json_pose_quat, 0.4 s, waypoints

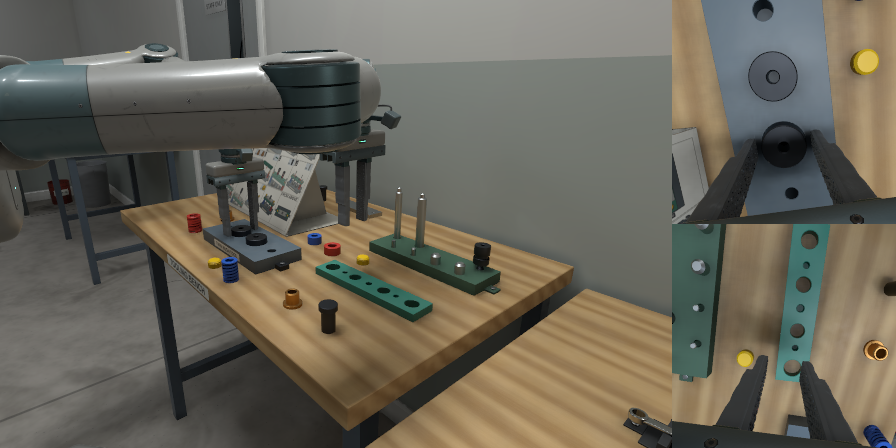R 660 -264 133, 0 0 -100, -100 -8 0, 38. L 549 42 46, 0 0 -100, -100 -6 0, 62. Base. Camera 160 -897 399, 55 77 -33, 81 -59 0
{"right": {"position": [0.660, -0.264, 0.133], "rotation": [0.002, 0.735, -0.678, 0.002], "gripper": 0.038}, "left": {"position": [0.549, 0.042, 0.046], "rotation": [0.001, -0.728, 0.686, -0.002], "gripper": 0.062}, "base": [0.000, 0.000, 0.000]}

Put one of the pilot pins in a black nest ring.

{"right": {"position": [0.709, -0.369, 0.120], "rotation": [0.001, 0.840, -0.543, 0.000]}, "left": {"position": [0.546, 0.054, 0.071], "rotation": [0.001, -0.728, 0.686, -0.001]}}
